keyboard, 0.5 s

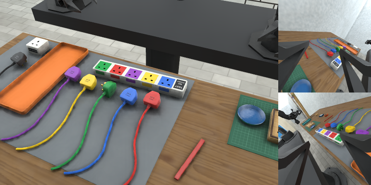R -200 428 903, 57 27 -77, -82 22 -53, 66. L 323 382 554, -95 11 -31, -31 -5 95, 66. Camera 1384, -2 70 72, 100 2 0

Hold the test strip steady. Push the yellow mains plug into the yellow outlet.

R> f6 s13 i2 q2 j1 x3 L> a11 f10 w4 e2 l3
